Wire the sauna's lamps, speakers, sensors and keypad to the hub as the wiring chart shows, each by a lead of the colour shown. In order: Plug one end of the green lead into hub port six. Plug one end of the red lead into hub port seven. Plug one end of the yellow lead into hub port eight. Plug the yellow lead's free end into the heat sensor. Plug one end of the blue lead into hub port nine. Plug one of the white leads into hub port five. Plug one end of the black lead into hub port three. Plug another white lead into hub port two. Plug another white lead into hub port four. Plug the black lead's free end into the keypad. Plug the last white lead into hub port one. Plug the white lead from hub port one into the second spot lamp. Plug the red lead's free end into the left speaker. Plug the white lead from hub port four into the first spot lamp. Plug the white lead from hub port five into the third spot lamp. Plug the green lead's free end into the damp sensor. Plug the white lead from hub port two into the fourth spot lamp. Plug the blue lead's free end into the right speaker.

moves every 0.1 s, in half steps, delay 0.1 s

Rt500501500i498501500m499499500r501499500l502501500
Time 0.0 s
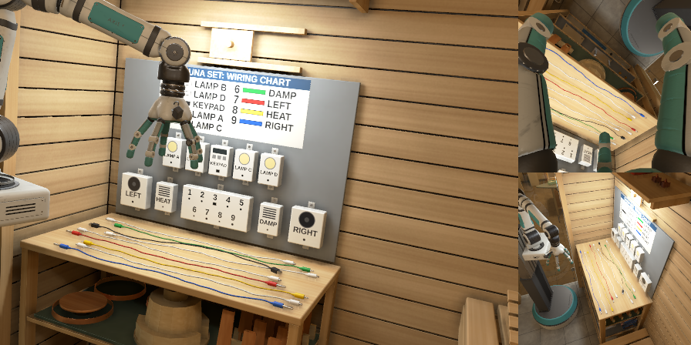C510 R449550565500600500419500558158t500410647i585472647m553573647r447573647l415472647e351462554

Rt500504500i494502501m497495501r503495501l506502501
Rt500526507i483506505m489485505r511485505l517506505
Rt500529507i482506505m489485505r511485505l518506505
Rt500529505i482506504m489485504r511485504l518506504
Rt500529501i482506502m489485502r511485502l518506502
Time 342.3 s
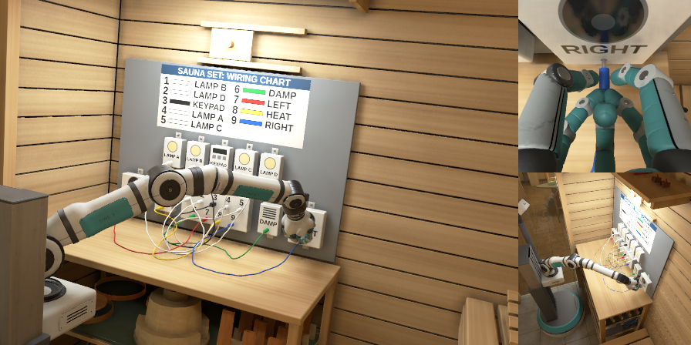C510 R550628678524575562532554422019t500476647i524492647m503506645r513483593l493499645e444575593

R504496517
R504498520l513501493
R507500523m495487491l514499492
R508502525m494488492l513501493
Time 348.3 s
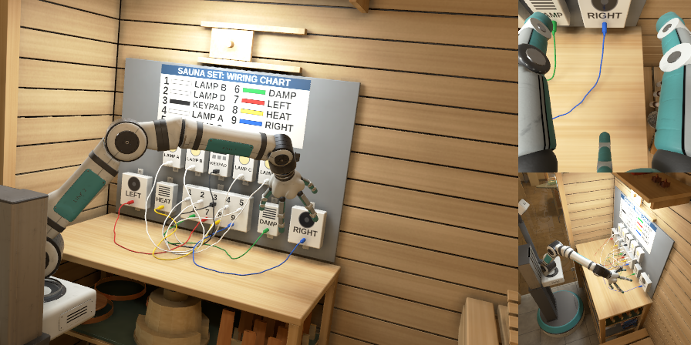C510 R535589639525574562532554422158t500409647i586472647m553573647r447573647l414472647e421543571

hold
hold
hold
hold
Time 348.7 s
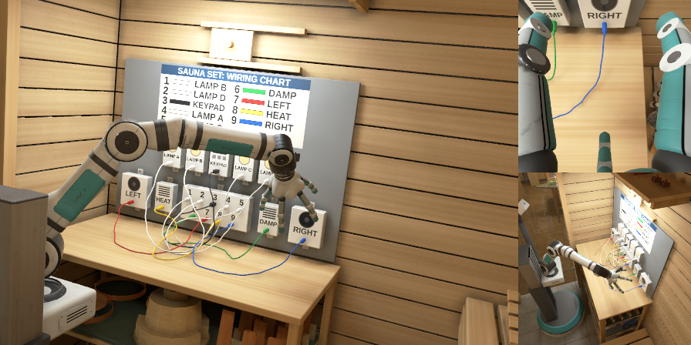C510 R535589639525574562532554422158t500409647i586472647m553573647r447573647l414472647e421543571

done
